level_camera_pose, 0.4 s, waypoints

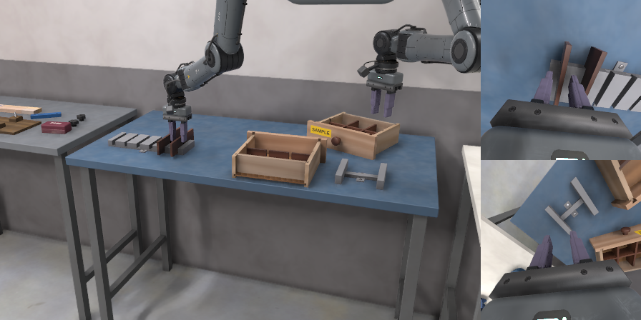R 429 417 1451, 0 100 1, -63 -1 78, 36. L -233 595 1727, 0 100 0, -94 0 34, 33. Base. Camera 654, 0 37 93, 100 1 0
R607604613500600501437499578036 L442649682500600500406500534033 B500500500

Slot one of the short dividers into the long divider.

L442652682500600500406500534033
